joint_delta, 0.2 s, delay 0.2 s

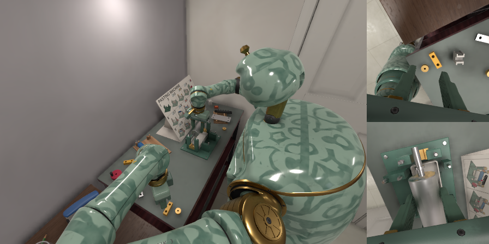R joints 84 57 -74 126 -136 120 -62, 414 -232 915, 0 1 -100, 100 -2 0, 41. L joints 128 53 -116 138 126 -91 157, 352 202 950, -1 0 -100, 77 -64 0, 41. Torso joints 261. Base. Camera 125 425 1514, 40 -69 -61, -88 -48 -3

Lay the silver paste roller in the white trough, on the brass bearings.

R447499478493465447525491 L500500500501500500500500
